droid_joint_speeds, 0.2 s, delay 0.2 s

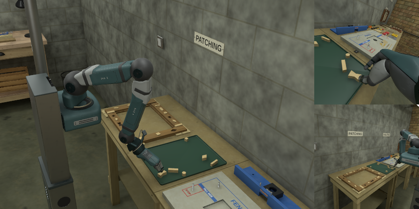R joints 46 65 134 -63 38, 352 -259 64, 41 10 -90, 24 -97 0, 13, tips 15 27 124, 15 66 126, 6 43 74. Torso joints 862. Base. Camera -255 -1377 1073, 42 78 -46, 88 -47 0

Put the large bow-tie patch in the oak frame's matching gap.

[-0.13, 0.03, -0.11, 0.08, -0.01, 0.87, 0.000, 0.000, 0.000, 0.000, 0.000, 0.000, 0.000, 0.000, 0.000, 0.000, 0.000, 0.000, 0.00]
